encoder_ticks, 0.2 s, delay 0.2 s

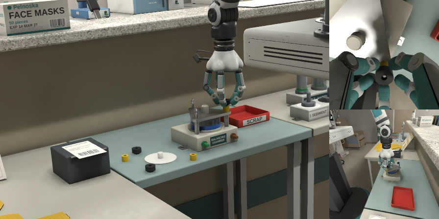R joints 5 41 115 0 24 122, 521 -37 128, 0 0 -100, -60 -80 0, 33, tips 0 -24 146, 23 -8 146, 14 20 146, -14 20 147, -24 -8 147. Torso joints 799. Base. Camera -678 972 532, 81 -53 -26, -56 -82 -6
2100,2518,3356,2045,2316,3440,33,0,-24,146,23,-8,146,14,20,146,-14,20,147,-24,-8,147,799,0,0,2048

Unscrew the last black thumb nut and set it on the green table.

2100,2518,3355,2042,2318,3319,22,0,-19,146,18,-6,146,11,15,147,-10,14,147,-17,-6,147,799,0,0,2048
